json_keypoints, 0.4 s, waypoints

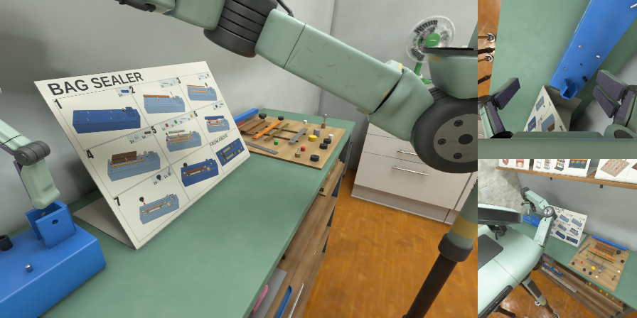R 629 421 184, -1 -1 -100, 90 43 -2, 120. Base. Camera 323 460 323, 46 -77 -45, -86 -51 0
{"arm": {"points": [630.2, 422.6, 304.3, 565.3, 391.5, 185.4, 692.0, 451.0, 183.2]}, "base": [0.0, 0.0, 0.000]}

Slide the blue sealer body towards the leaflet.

{"arm": {"points": [685.1, 501.6, 264.3, 615.8, 496.4, 144.0, 755.4, 506.8, 144.6]}, "base": [0.4, 0.3, 0.000]}
